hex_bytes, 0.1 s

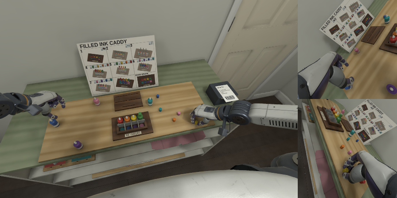R 242 617 320, -5 100 3, -79 -6 62, 10, tips 15 32 125, 24 56 126, 6 58 126, -10 40 66, -21 39 60. L -383 485 303, 0 100 0, -22 0 -98, 24, tips 15 -19 124, 15 -74 126, 6 -43 74, -10 -40 66, -22 -40 59. Base. Camera 1449, 0 80 60, 100 0 0

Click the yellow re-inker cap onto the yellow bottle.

802810737800800800FFF80B85E7E07F47DA7F38007D67EE8017FB7E27FE8007F3800800800800800800BEB800800800800800800800800800800800800800800800800800800
